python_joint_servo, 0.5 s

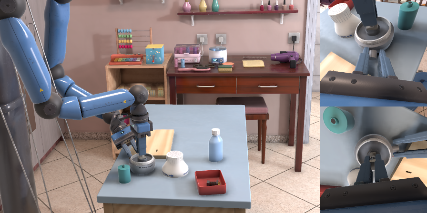R joints -30 8 88 0 -96 -4, 432 -14 80, 0 0 -100, -55 84 0, 12. L joints -12 -21 86 73 -31 68, 391 41 33, 60 -62 -50, -80 -50 -35, 23. Torso joints 816. Base. Camera 876 -1604 830, -21 92 -33, 98 21 -4
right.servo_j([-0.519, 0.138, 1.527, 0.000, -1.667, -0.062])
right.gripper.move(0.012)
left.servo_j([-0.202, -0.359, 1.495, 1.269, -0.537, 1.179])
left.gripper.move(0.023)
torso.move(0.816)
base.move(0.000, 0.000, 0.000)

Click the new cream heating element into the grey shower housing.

right.servo_j([-0.519, 0.136, 1.524, 0.000, -1.663, -0.063])
right.gripper.move(0.036)
left.servo_j([-0.202, -0.358, 1.494, 1.270, -0.536, 1.178])
